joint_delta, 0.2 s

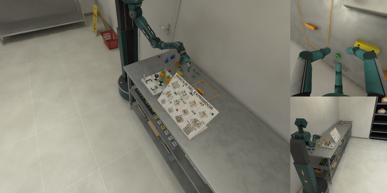R joints -19 45 68 -29 -54 -134, 742 178 105, 47 14 -87, -86 33 -40, 50, tips 0 -33 152, 28 16 152, -29 17 152. Torso joints 645. Base. Camera 1376 -753 1005, -50 36 -79, 54 84 3

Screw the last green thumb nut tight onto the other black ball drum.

R492498468520596450499t500500500i501500500m500500500 B500500500
